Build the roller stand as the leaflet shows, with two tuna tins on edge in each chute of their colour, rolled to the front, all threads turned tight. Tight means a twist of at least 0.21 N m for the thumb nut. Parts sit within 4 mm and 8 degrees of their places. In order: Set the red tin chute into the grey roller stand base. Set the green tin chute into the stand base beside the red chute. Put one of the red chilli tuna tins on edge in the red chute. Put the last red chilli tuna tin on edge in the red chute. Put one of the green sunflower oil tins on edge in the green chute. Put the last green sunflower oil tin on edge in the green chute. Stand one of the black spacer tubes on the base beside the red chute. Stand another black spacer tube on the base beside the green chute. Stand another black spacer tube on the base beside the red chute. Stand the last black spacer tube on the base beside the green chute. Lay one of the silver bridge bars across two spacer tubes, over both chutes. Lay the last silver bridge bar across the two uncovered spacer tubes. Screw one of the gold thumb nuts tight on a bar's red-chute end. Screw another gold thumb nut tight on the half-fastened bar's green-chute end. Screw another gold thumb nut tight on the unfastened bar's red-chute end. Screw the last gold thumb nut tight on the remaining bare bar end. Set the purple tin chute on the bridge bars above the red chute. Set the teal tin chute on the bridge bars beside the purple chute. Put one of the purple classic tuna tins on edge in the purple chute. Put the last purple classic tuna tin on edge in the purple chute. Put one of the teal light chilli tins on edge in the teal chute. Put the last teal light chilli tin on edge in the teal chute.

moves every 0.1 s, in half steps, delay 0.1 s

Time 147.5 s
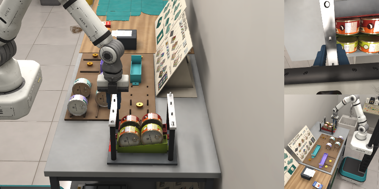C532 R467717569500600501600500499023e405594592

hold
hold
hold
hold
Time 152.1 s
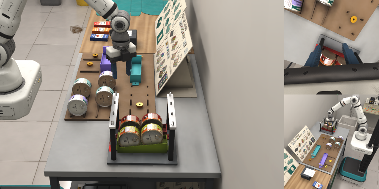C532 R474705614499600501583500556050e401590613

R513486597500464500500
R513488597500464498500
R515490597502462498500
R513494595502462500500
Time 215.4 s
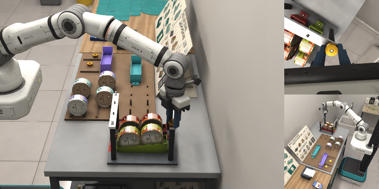C532 R521716543499600501539501408027e438635576

R500500502498598500513
R500498502498556500500
R500498502500506500500
R500500500500452500500
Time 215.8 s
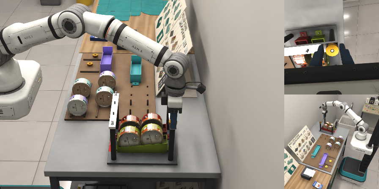C532 R521716543499600500499500400040e438635577

R500500498500412500500
R500500500500396500500
R498498500502394500500
R498498500502394500500
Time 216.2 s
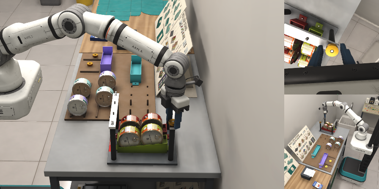C532 R521716543499600500565501424040e438635576

R500500498500394500500
R500500500500394500500
R500500500500394500500
R500498500500394500500
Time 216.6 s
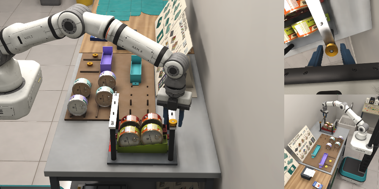C532 R521716543499600500600501493040e438635576

R498500500500394500500
R500500500502392500500
R500500500502392500500
R500500500500394500500
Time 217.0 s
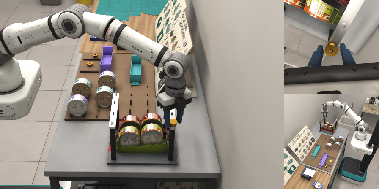C532 R521717543500600501574500567040e438635576

R498498500500394500500
R498498500500394500500
R500500500500394500500
R500500500500394500500
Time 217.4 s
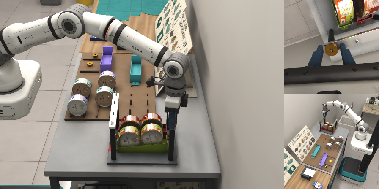C532 R521716543499600501504499600040e438635576

R500500500500394500500
R500498500500394500500
R500498500500394500500
R498500500500394500500
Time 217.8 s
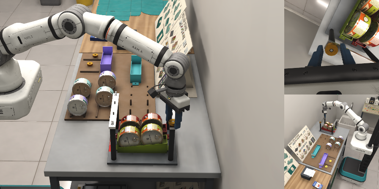C532 R521716543499600500431499573040e438635576

R498500500500392500500
R500498500500392500500
R500500500500394500500
R500500500500394500500
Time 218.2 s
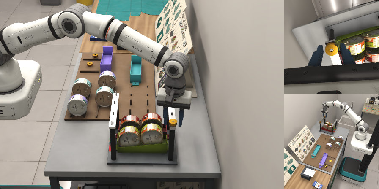C532 R521716543499600500400499501040e438635577

R500500500500394500500
R500498500500394500500
R500500500500402500483
R500500500500444500500
